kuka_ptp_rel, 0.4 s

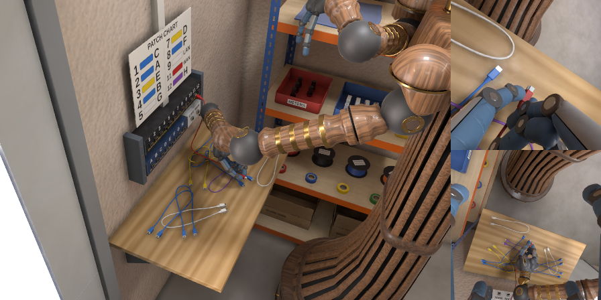R joints -73 103 58 137 -131 -112 -138, 355 -165 592, -19 15 -97, 43 90 5, 195, tips 0 -110 179, 109 0 179, 0 109 179, -109 0 179. L joints 15 64 -101 68 -88 100 -141, 549 53 67, -58 19 -79, -75 25 61, 0, tips 0 -20 149, 13 -2 181, 0 24 108, -13 -2 182. Torso joints 492. Base. Camera 266 1226 1254, 22 -72 -66, -94 -34 5

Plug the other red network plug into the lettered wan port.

L: PTP_REL {A1 0.48, A2 0.29, A3 0.29, A4 0.88, A5 0.49, A6 0.29, A7 0.48}
